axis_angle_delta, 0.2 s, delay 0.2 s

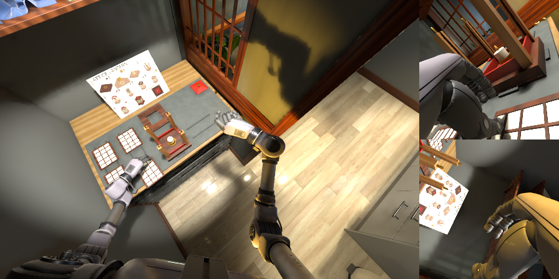R 540 -20 423, 91 36 -22, -34 93 11, 50, tips 15 14 124, 23 79 125, 5 79 125, -11 40 66, -27 38 60. L 355 413 63, 48 -12 -87, -82 29 -49, 32, tips 14 -23 124, 23 -70 125, 5 -70 125, -11 -40 66, -27 -38 59. Base. Camera 215 8 949, 36 5 -93, 13 -99 0

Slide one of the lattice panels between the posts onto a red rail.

right position: 0.0 0.0 0.0; rotation: 0.10 0.71 -0.70 0.1; thumb: 0.0 0.0 0.0; index: 0.0 0.0 0.0; middle: 0.0 -0.1 0.0; ring: 0.0 0.0 -0.1; little: 0.0 0.0 -0.1
left position: -6.6 -6.1 0.4; rotation: -0.42 -0.68 0.60 32.3; gripper: 3.2; thumb: 0.1 0.0 0.0; index: 0.0 0.1 0.0; ring: 0.0 0.0 0.0; little: 0.0 0.0 0.0
base: 0.0 0.0 0.0
